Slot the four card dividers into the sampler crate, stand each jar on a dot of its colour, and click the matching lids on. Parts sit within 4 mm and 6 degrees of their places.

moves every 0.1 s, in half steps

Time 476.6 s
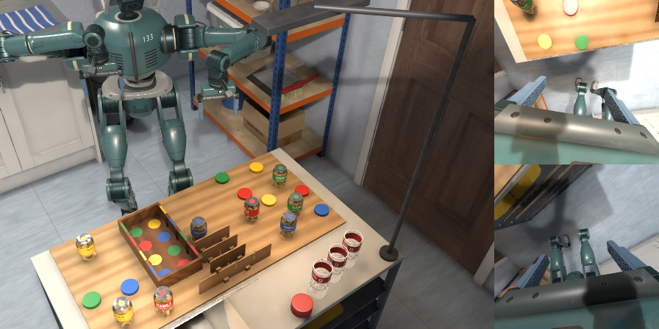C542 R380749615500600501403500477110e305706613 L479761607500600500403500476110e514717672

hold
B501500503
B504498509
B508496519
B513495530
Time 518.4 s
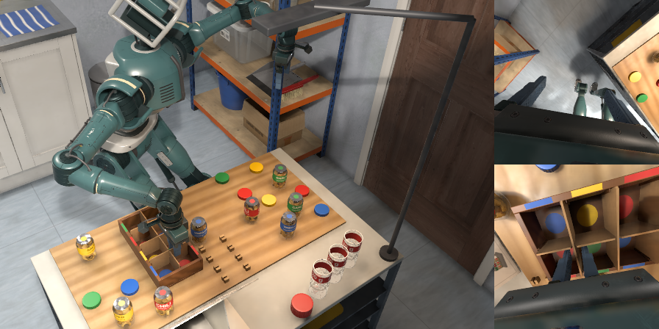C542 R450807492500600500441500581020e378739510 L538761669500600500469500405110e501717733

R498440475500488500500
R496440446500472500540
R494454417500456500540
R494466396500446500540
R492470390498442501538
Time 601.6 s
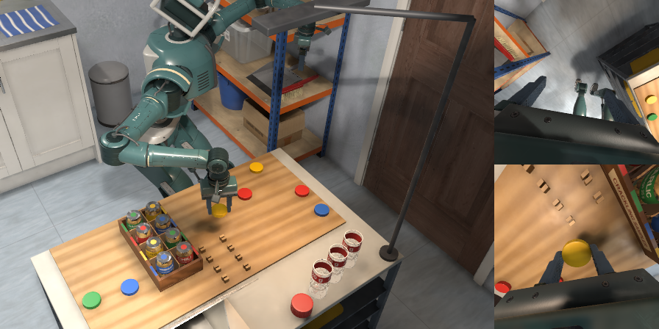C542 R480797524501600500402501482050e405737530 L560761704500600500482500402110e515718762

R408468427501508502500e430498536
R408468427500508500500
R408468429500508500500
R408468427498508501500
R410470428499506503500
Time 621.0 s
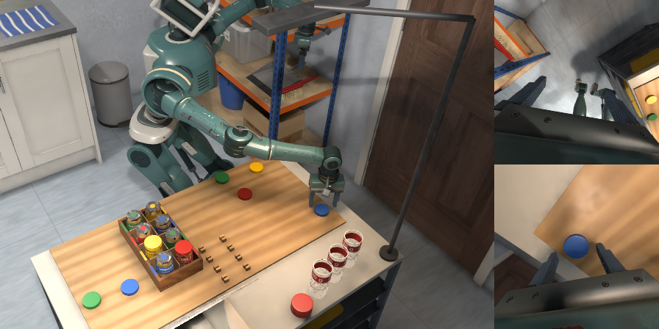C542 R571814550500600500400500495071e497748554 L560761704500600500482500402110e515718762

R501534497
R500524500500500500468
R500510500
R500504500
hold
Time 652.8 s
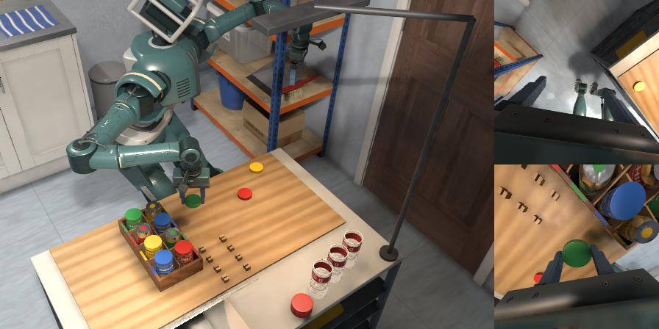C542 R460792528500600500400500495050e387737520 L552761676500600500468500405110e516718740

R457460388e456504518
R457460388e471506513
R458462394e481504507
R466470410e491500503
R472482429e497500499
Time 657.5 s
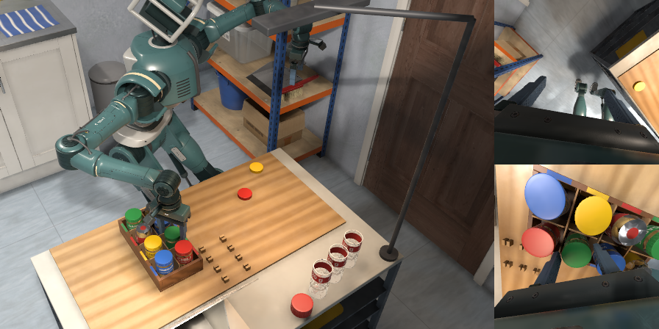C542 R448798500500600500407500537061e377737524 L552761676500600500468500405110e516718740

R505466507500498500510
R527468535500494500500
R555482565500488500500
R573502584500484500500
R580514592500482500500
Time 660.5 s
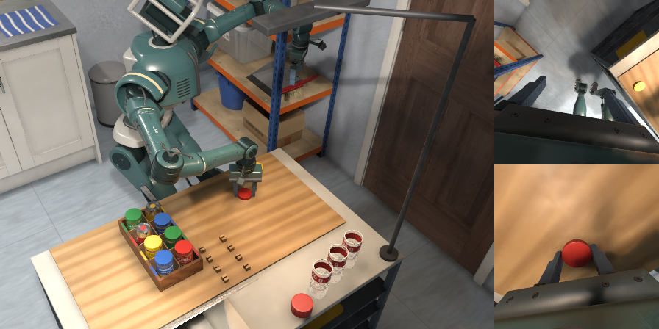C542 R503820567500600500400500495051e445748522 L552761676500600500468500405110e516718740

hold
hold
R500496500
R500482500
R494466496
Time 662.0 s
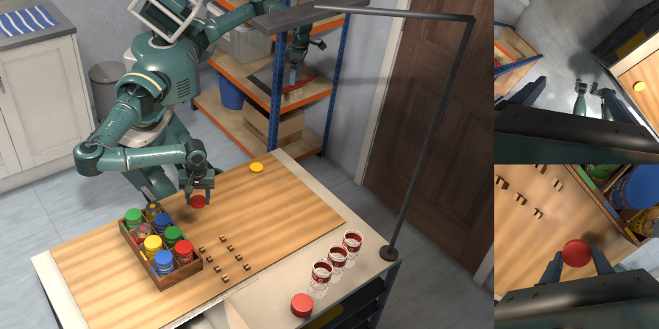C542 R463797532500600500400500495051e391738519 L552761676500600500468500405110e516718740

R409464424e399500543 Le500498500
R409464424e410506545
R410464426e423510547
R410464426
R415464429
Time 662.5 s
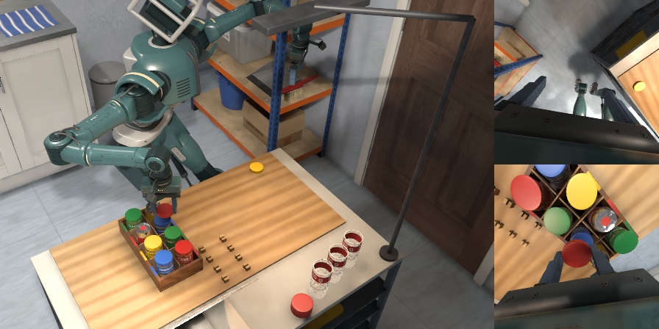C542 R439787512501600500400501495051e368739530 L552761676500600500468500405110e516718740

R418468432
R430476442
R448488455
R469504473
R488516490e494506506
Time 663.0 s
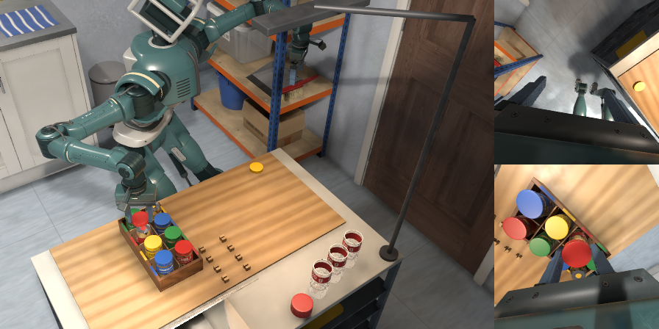C542 R425784501500600500400500495051e360739537 L552761676500600500468500405110e516718740

R499516498
R502508499
hold
hold
R501518515
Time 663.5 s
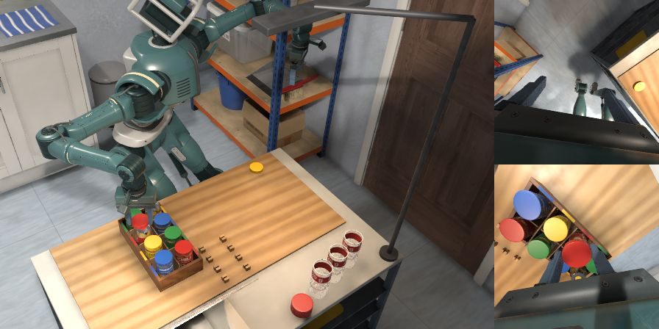C542 R425785501500600500400500495051e360739537 L552761676500600500468500405110e516718740

R501536527
R501544521
R501544508500504500500
R503534501500524500500e500504500
R502522499500544500500e500510500
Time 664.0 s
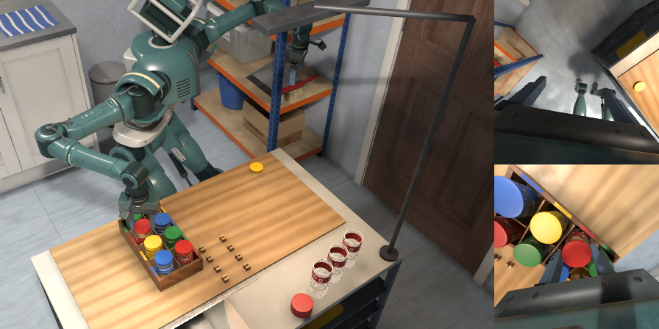C542 R425796504500600500400500507051e359739539 L552761676500600500468500405110e516718740

R500516500499552498500
R500514500499550498500
R499520498500534500500
R500520500500516500500
R500526500
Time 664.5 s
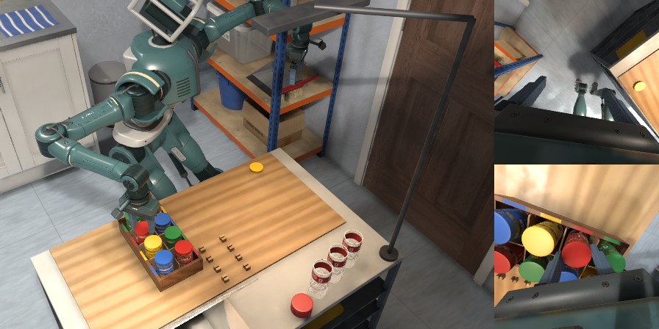C542 R425798505500600499407500536051e359740539 L552761677500600500468500405110e516717740

R501532497
R501534497502500499500
R499530498
R499510498
R500490500
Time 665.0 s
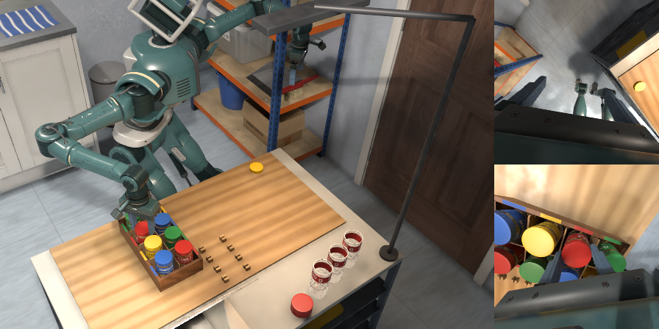C542 R425798504500600500407500537051e358739539 L552762676500600500468500405110e516718740

R500480500e502504499
R500476500e500504500
R500486500
hold
R500498500
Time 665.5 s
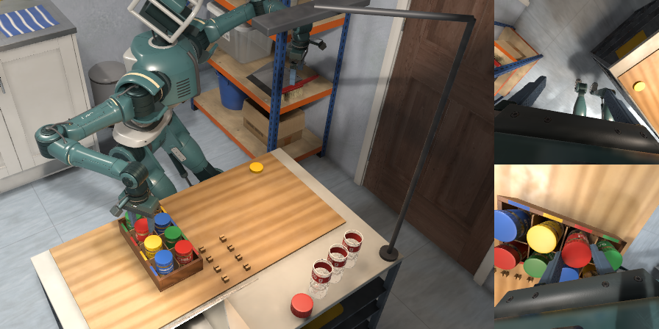C542 R425795504500600500407500536051e358740539 L552761676500600500468500405110e516718740

hold
hold
hold
R499506498
R499510498
R499514498
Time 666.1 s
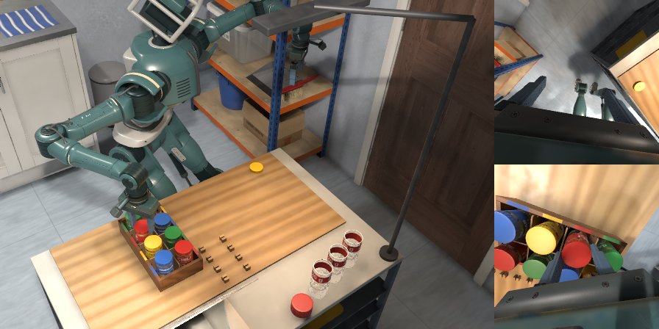C542 R425796504500600500407500536051e358740539 L552761676500600500468500405110e516718740

R500514500
R500512500
R500510500500500500511
hold
hold
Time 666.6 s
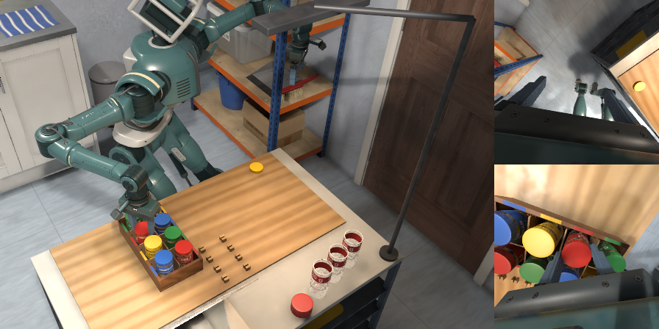C542 R425798504500600500407500536051e358739539 L552761676500600500468500405110e516718740

hold
hold
hold
R500498500
R500482500
R504464505
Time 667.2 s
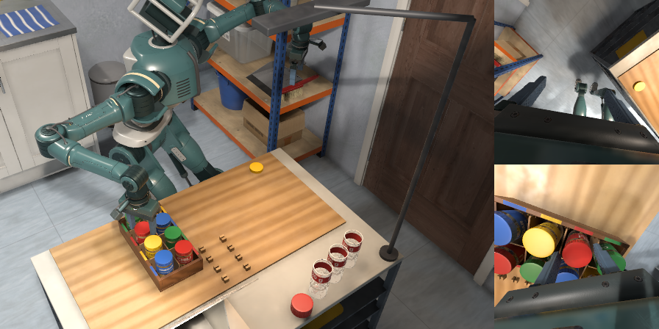C542 R425797504500600500407500536062e358739539 L552761676500600500468500405110e516718740

R521452524500498500500e506506494
R543452548500494500510
R566474570500490500500
R579500584501490502500
R586514590500490500500
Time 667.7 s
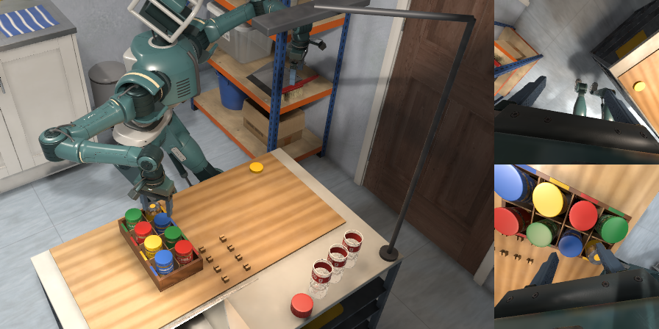C542 R438789518500600499405500531072e364739533 L552761676500600500468500405110e516718740

R586516592500488500500
R586514592502488499500
R586514592502488499500
R587514594502488499500
R586514592500488500500
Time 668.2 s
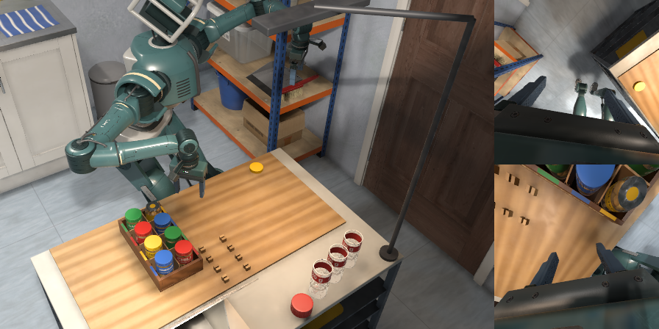C542 R460793543500600500402500521072e389737519 L552761676500600500468500405110e516718740

R586514592500490500500e640498469 Le500500500
R586514592501490497500
R588512590501488497500
R587514594502488499500
R586514592500488500500
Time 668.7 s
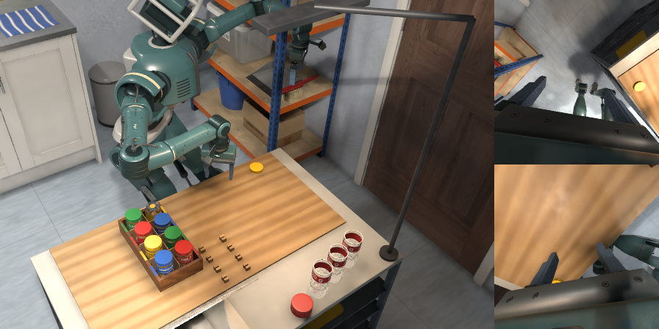C542 R483797567500600500401500510072e428738516 L552761676500600500468500405110e516718740

R586514592500488500500e637502538
R586514592501488497500
R588512591501488497500
R583514589502488499500
R579516584500490500500
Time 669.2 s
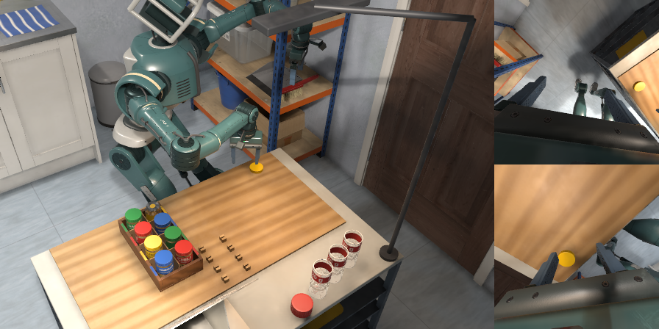C542 R505801591499600500400499500072e461740531 L552761676500600500468500405110e516718740

R562526567499492498500
R542536545499494498500
R522536520
R508530505
R502516499
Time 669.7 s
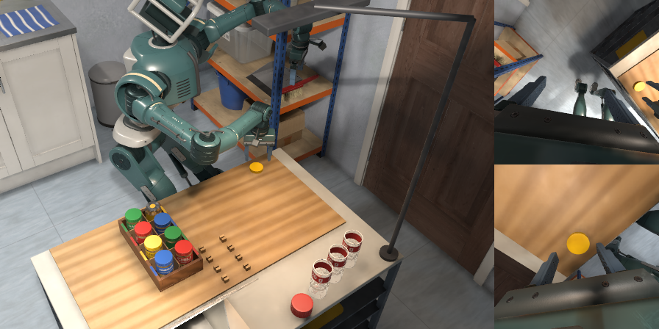C542 R515809602500600499400500496072e472744541 L552761676500600500468500405110e516718740

hold
hold
hold
hold
R496514499
R494530500
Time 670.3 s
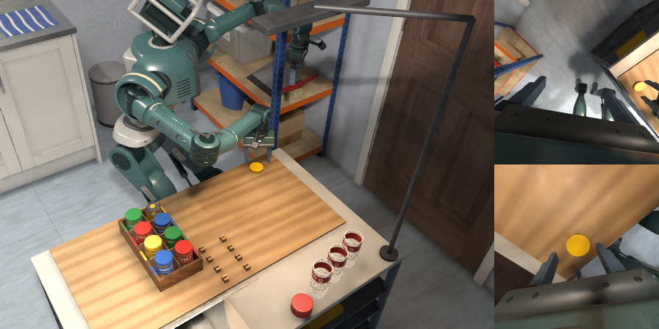C542 R514811602500600499400500496072e472745541 L552761676500600500468500405110e516718740

R496542499
R498542501
R498534501
R500522500500500500468
R500512500
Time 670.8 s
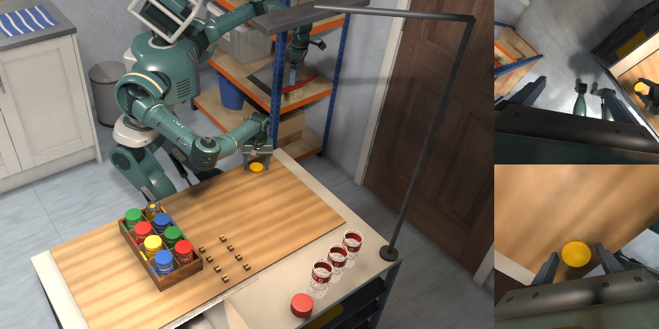C542 R514820602500600499400500496065e471750542 L552761676500600500468500405110e516718740

hold
hold
hold
hold
R500496500
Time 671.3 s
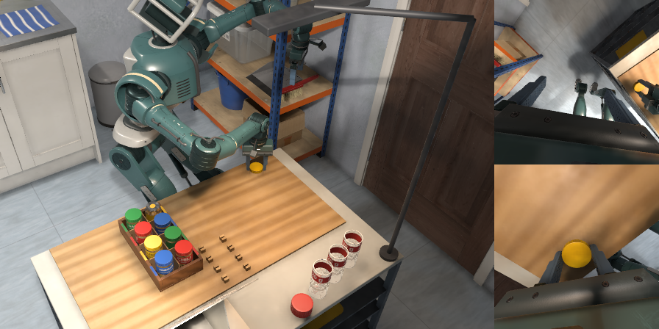C542 R514820602500600499400500496051e472750542 L552761676500600500468500405110e516718740

R499482498
R495466493
R474458469
R452456443e445468443
R434460422e422470430
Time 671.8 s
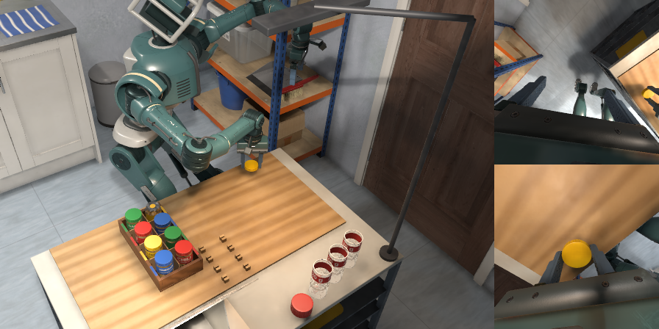C542 R507811594500600500400500496050e466745535 L552761676500600500468500405110e516718740

R426464412e403470426
R422468409
R422468409
R422468409
R424468408
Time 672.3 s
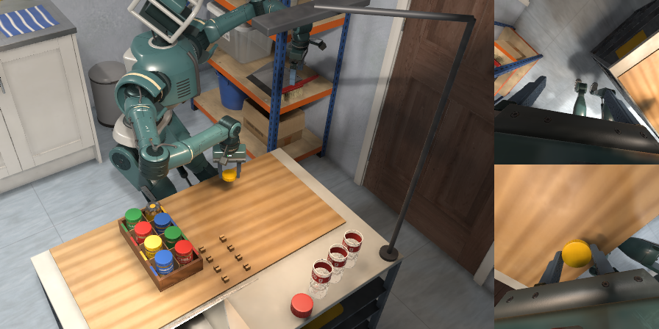C542 R487802570500600500400500496050e437739519 L552761676500600500468500405110e516718740

R424468408
R422468409
R421468411
R418466413
R413466419
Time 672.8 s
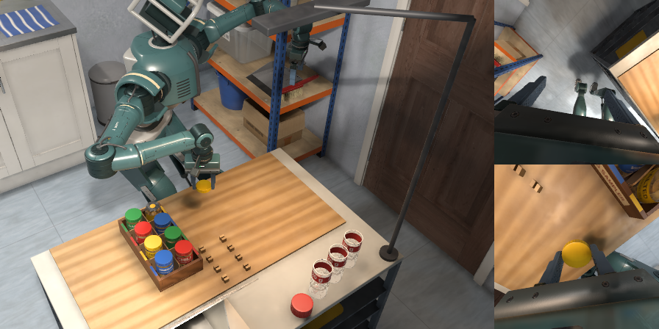C542 R466793546500600500400500496050e400738516 L552761676500600500468500405110e516718740

R409468424
R403468431
R399468437e386514560
R399470445e400520564
R404474452
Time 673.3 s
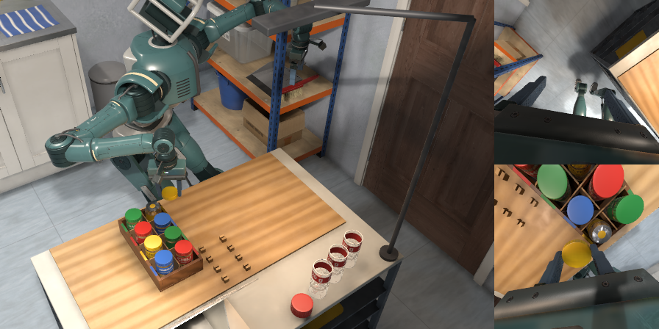C542 R441784529501600500400501496050e369740530 L552761676500600500468500405110e516718740

R416482462
R436490470e447490549
R463506481
R486516490
R497516497
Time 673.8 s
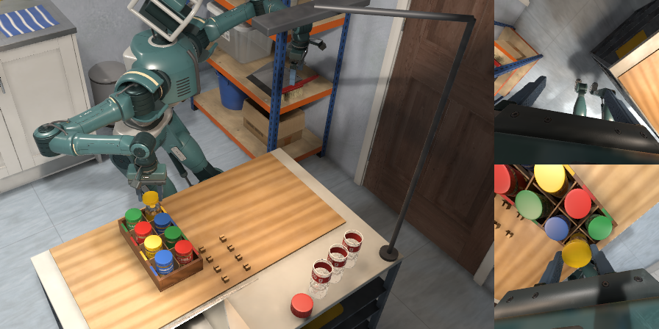C542 R429785524500600500400500495050e357740541 L552761676500600500468500405110e516717741

R500508500
hold
hold
hold
R501518515
R499536528
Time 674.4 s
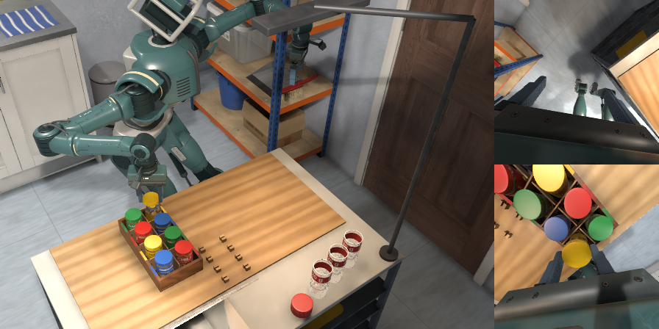C542 R430787525500600500400500496050e356740541 L552761676500600500468500405110e516717741

R497544522
R500542506500504500500
R500534500500522500500e502500499
R500524500500544500500e502504499
R500514500499552498500e501504502
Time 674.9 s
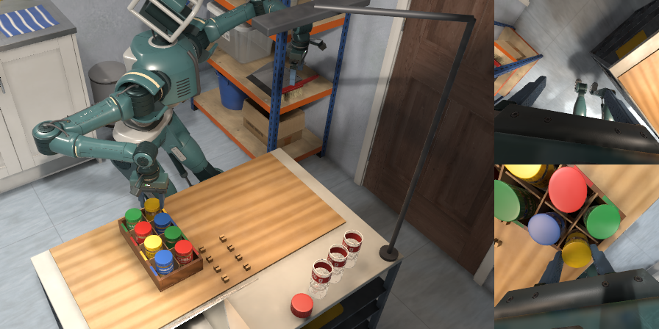C542 R429796528499600500401499512050e356739542 L552761676500600500468500405110e516717740

R502512499499550498500e502500499
R500518500500534500500e498504501
R500522500500516500500
R500528500
R502534499
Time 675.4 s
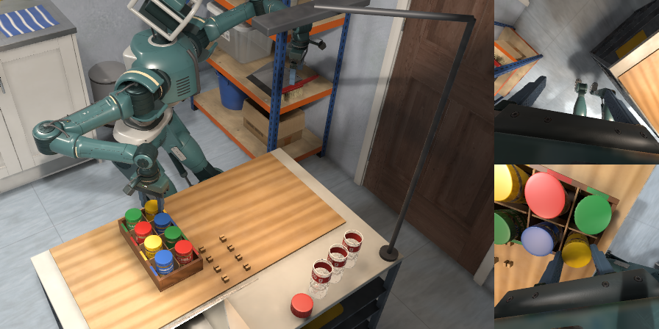C542 R429798528500600499407500537051e356740542 L551761677500600500468500405110e516717741

R501534497
R501528497
R500502500
R500484500
R500474500
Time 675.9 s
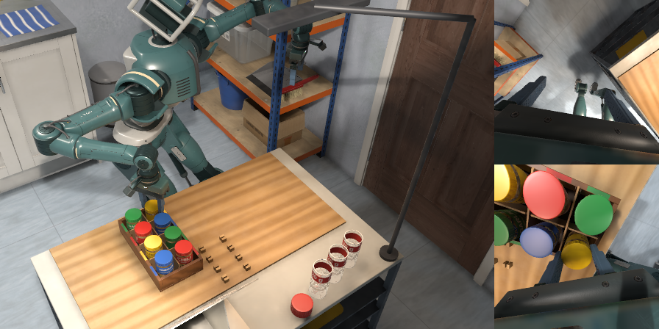C542 R429798528500600500407500537051e355740542 L552761676500600500468500405110e516717741

R500472500
hold
hold
R500498500
hold
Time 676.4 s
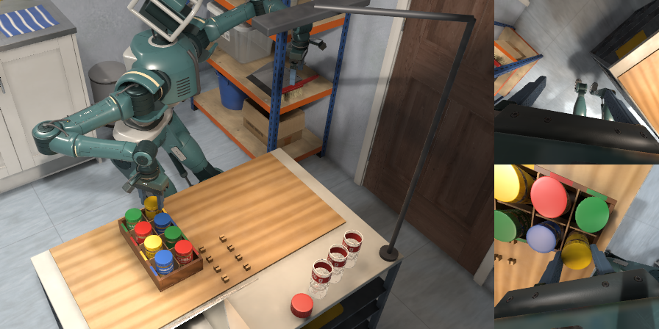C542 R429795528500600500407500536050e355739542 L552761676500600500468500405110e516717741

hold
R499510498
R499520498
R499522498e502504499
R499518498e500504500
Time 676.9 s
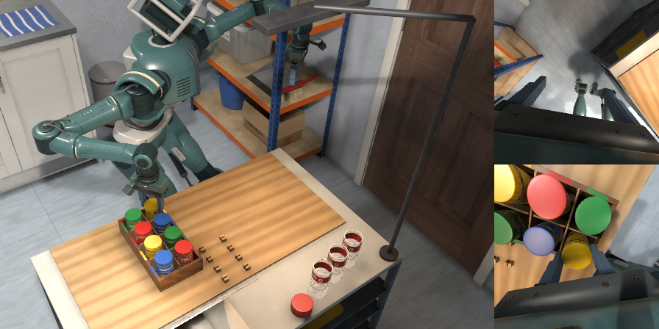C542 R429798528500600500407500536050e355739542 L552761676500600500468500405110e516717741

R500512500e502502499
R500510500500500500511e500500500
Re500502500
hold
hold
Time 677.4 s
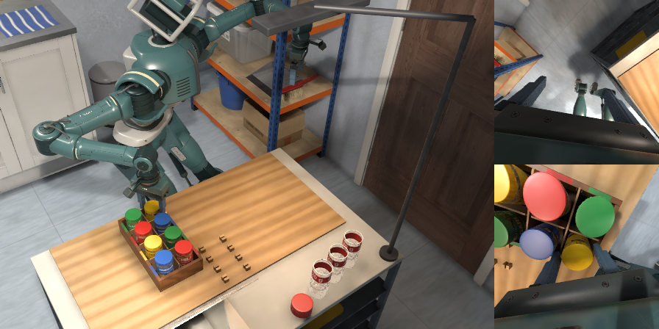C542 R429800527500600500407500536061e356740542 L552761676500600500468500405110e516717741

R500496500
R500480500
R500456500
R502426495
R507402485500500500540e519508481
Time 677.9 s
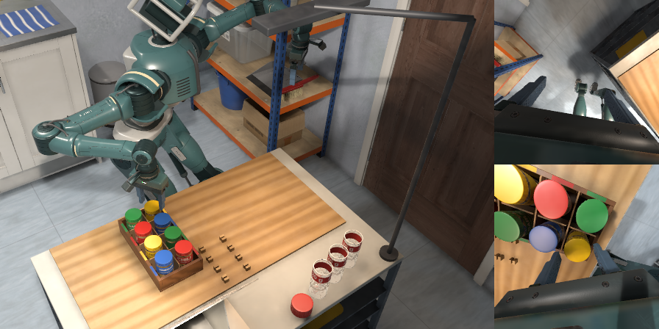C542 R429791527500600499407500536061e356739542 L552761676500600500468500405110e516717741

R520400461500500500540e531486463
R530406440502500499540e543458455 Le502500499
R534424435503500501538e546446458
R530442442500500500500e543460465
R523460458e532476476
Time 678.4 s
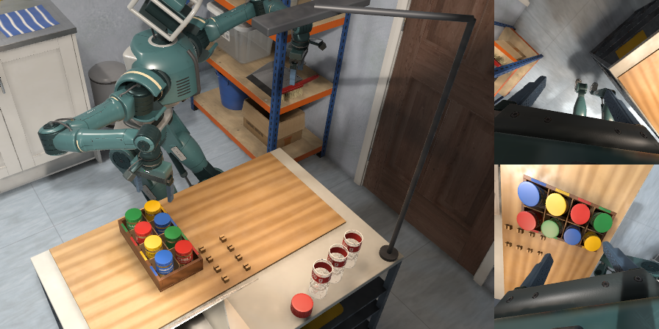C542 R436769514500600500407500536099e366732532 L552761676500600500468500405110e516717741

R514474474e521482486
R506488487e511488494
R502496495e502494499
hold
hold
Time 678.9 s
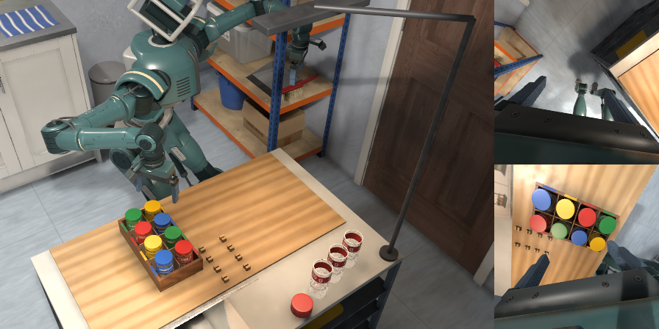C542 R438765510500600500407500536110e368729531 L552761676500600500468500405110e516717741

hold
hold
hold
hold
hold
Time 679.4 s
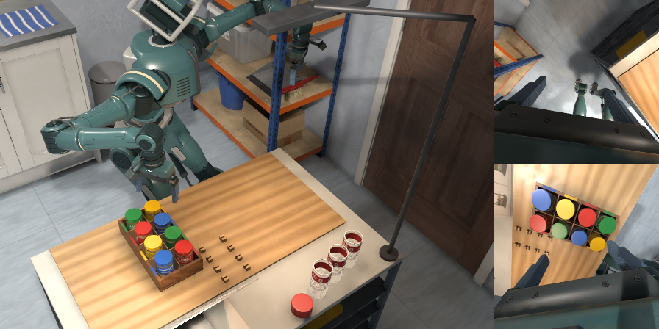C542 R438765510500600500407500536110e368729531 L552761676500600500468500405110e516717741

hold
hold
hold
hold
hold
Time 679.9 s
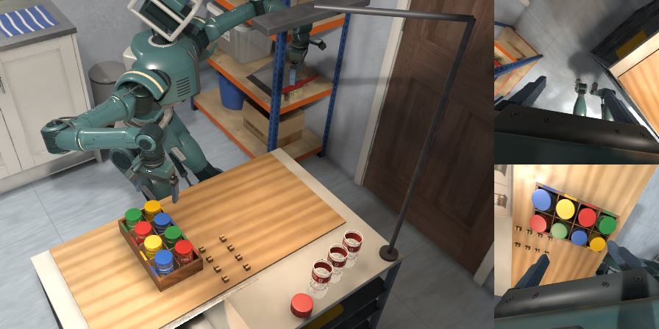C542 R438765510500600500407500536110e368729531 L552761676500600500468500405110e516717741

done
